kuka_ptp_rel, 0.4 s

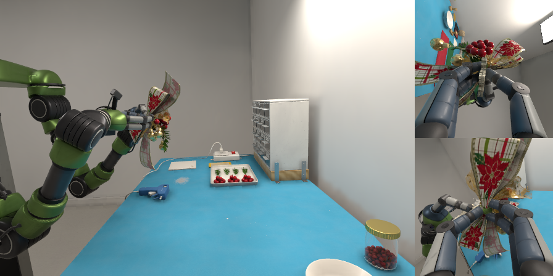R joints 10 28 117 -76 90 -107, 597 -80 317, 60 79 -8, 74 -59 -31, 4, tips 0 -9 142, 12 16 147, -12 7 144. L joints -11 12 125 94 -29 118, 586 -32 311, 59 -81 3, 2 5 100, 0, tips 0 8 143, 12 -9 146, -12 -9 146. Torso joints 425. Camera 808 -790 364, -3 99 -17, 100 2 -6

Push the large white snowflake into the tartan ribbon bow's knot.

R: GRIP(0.0)
